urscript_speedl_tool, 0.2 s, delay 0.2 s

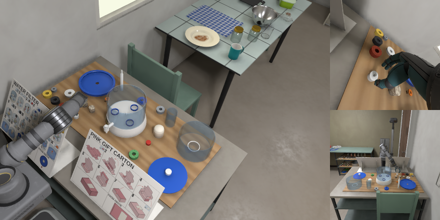R -347 1249 1040, 0 100 -1, -44 1 90, 41, tips 12 13 104, 20 66 105, 6 67 106. Base. Camera 1317, 9 75 66, 99 -11 0

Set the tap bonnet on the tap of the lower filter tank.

speedl(in_tool([0.000, 0.002, 0.002, 0.00, 0.00, 0.00]), a=5)
rq_move(127)
set_thumb([0.000, 0.000, 0.000])
set_index([0.000, 0.000, 0.000])
set_middle([0.000, 0.000, 0.000])
set_base([0.000, 0.000, 0.00])
